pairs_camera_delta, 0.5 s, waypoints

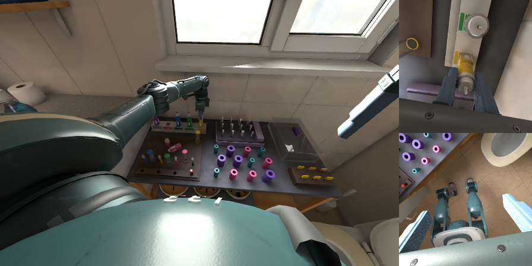R 267 17 172, 0 68 73, 85 39 -36, 110. L 8 -102 785, 0 68 73, 13 -73 67, 25. Base. Head 32 47. Camera 604, 0 -69 -73

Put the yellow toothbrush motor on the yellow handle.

R: position x=+0 y=+0 z=+0 | L: position x=+0 y=+1 z=+1 rotation rx=+0.0 ry=+41.8 rz=+45.4 grip=-5 | base forward=+0 left=+0 turn_left=+0.0
